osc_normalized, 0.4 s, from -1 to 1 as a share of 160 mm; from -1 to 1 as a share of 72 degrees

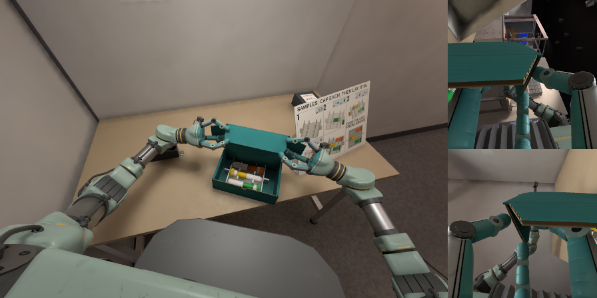R 526 -116 206, 31 94 13, -42 26 -87, 39, tips 0 -26 146, 20 12 146, -29 18 146. L 548 91 207, 10 -99 13, 47 16 87, 27, tips 0 22 144, 13 -8 143, -24 -13 144. Base. Camera 102 15 665, 63 12 -76, 19 -98 0

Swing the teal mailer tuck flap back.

[-0.033, -0.271, 0.112, -0.265, 0.106, 0.023, 0.57, 0.000, -0.029, 0.017, 0.059, 0.032, 0.027, 0.003, -0.009, 0.022, 0.029, 0.281, 0.113, 0.284, 0.044, -0.018, 0.57, 0.000, 0.078, 0.039, 0.126, -0.075, 0.065, -0.080, -0.044, 0.053, 0.000, 0.000, 0.000]
